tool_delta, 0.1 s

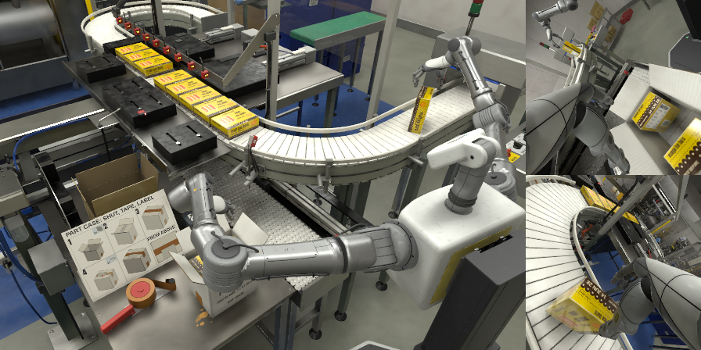R 742 778 1638, 9 98 19, -90 0 44, 79, tips 11 3 134, 25 99 135, 6 99 136, -11 99 131. L -158 1002 1001, -15 94 30, -90 0 -44, 104, tips 9 10 133, 25 -112 135, 6 -113 135, -11 -113 131. Base. Camera 1362, 1 62 78, 100 -1 0

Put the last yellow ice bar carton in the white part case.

R506505520500506500499t500500500i500500500m500500500r500500500 L498500500500500500500t500500500i500500500m500500500 B500500500
